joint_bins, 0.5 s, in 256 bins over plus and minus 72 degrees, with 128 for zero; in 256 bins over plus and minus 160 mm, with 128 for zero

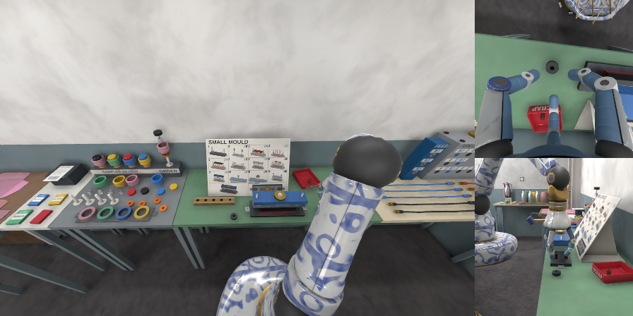R joints 34 27 -10 102 6 52 -108, 398 -304 86, -1 1 -100, 48 88 1, 52, tips 0 -34 146, 30 17 147, -29 17 146. Torso joints 468. Base. Camera 25 141 702, 76 -9 -65, -11 -99 0

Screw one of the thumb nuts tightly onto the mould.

134 133 134 129 126 121 106 96 128 128 128 128 128 128 128 128 128 128 128 128 128
